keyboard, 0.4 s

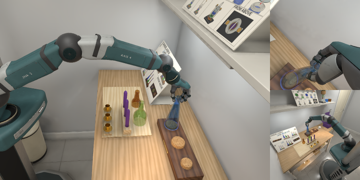R 249 570 723, 0 100 0, 98 0 21, 20, tips 15 29 124, 22 63 125, 4 64 125. Base. Camera 793, 4 59 81, 100 -7 0

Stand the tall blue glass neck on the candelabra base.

> f10 s1 x15 thumb 1 -1 -1
